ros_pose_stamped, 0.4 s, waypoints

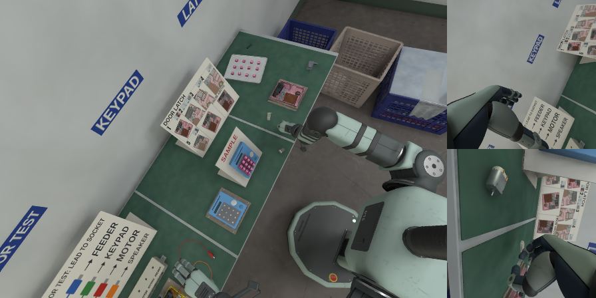R 504 -366 33, 17 -65 -74, 97 26 0, 8, tips 14 23 91, 15 51 92, 6 37 58, -9 34 52. L 490 346 434, 50 16 -85, -86 21 -46, 81, tips 13 10 103, 18 -89 104, 3 -89 105, -11 -90 102. Base. Camera 358 161 1093, 33 -24 -91, -86 -48 -19
right_pose: {position: {x: 0.5039, y: -0.3659, z: 0.0329}, orientation: {x: 0.567, y: 0.741, z: -0.221, w: 0.285}}
right_gripper: {position: 0.0079}
right_thumb: {thumb_x: 0.0145, thumb_y: 0.0234, thumb_z: 0.0909}
right_index: {index_x: 0.0149, index_y: 0.0511, index_z: 0.0922}
right_middle: {middle_x: 0.0057, middle_y: 0.0367, middle_z: 0.0583}
right_ring: {ring_x: -0.0087, ring_y: 0.0345, ring_z: 0.0522}
left_pose: {position: {x: 0.4902, y: 0.3460, z: 0.4336}, orientation: {x: -0.620, y: 0.737, z: -0.104, w: 0.250}}
left_gripper: {position: 0.0806}
left_thumb: {thumb_x: 0.0126, thumb_y: 0.0103, thumb_z: 0.1033}
left_index: {index_x: 0.0177, index_y: -0.0890, index_z: 0.1043}
left_middle: {middle_x: 0.0034, middle_y: -0.0895, middle_z: 0.1053}
left_ring: {ring_x: -0.0106, ring_y: -0.0901, ring_z: 0.1021}
base: {forward: 0.0000, left: 0.0000, turn_left: 0.000}

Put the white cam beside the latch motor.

right_pose: {position: {x: 0.5083, y: -0.3667, z: 0.0299}, orientation: {x: 0.567, y: 0.742, z: -0.221, w: 0.283}}
right_gripper: {position: 0.0059}
right_thumb: {thumb_x: 0.0155, thumb_y: 0.0244, thumb_z: 0.0900}
right_index: {index_x: 0.0159, index_y: 0.0489, index_z: 0.0907}
right_middle: {middle_x: 0.0057, middle_y: 0.0367, middle_z: 0.0585}
right_ring: {ring_x: -0.0086, ring_y: 0.0340, ring_z: 0.0516}
left_pose: {position: {x: 0.4966, y: 0.3448, z: 0.4312}, orientation: {x: -0.620, y: 0.737, z: -0.102, w: 0.248}}
base: {forward: -0.0056, left: 0.0002, turn_left: -0.002}
